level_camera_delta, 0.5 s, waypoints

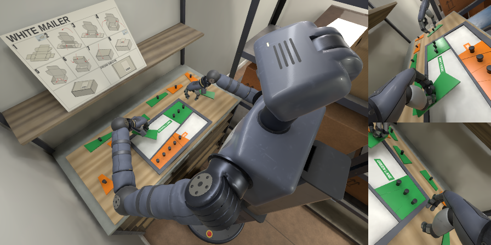R 61 791 734, -1 100 0, -93 -1 37, 36, tips 15 21 124, 24 72 125, 6 73 125, -10 41 66, -22 40 59. L -217 801 483, 0 100 0, -41 0 -91, 7, tips 15 -35 124, 23 -57 125, 6 -56 125, -10 -42 56, -22 -41 51. Base. Camera 889, 1 83 56, 100 -1 0

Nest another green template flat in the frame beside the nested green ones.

R521501519500514499501t500500500i500500500m500500500r500499500l501499501 L600510579501556500493t500487496i499505498m500507497r500500500l500500500 B500500500
